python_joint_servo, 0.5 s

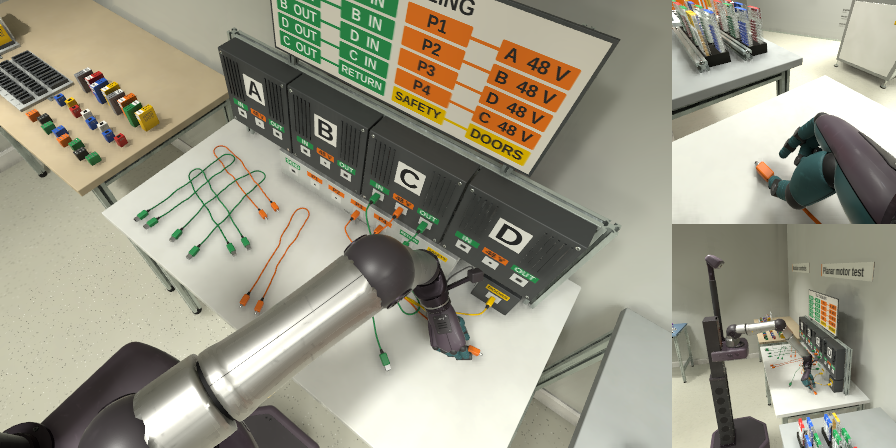R joints 17 82 9 62 112 -65 10, 584 -288 845, 32 -47 -82, -82 -57 0, 14, tips 15 26 124, 15 67 125, 7 43 74, -10 40 66, -22 39 59. Torso joints 825. Base. Camera 155 -194 1760, 46 32 -83, 60 -80 3
arm.servo_j([0.296, 1.436, 0.151, 1.079, 1.952, -1.142, 0.167])
arm.gripper.move(0.014)
arm.move_thumb(0.015, 0.026, 0.124)
arm.move_index(0.015, 0.067, 0.125)
arm.move_middle(0.007, 0.043, 0.074)
arm.move_ring(-0.010, 0.040, 0.066)
arm.move_little(-0.022, 0.039, 0.059)
torso.move(0.825)
base.move(0.000, 0.000, 0.000)

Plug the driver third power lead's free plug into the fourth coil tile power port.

arm.servo_j([0.312, 1.549, 0.149, 0.930, 1.942, -1.135, 0.112])
arm.move_thumb(0.015, 0.027, 0.124)
arm.move_ring(-0.010, 0.040, 0.065)
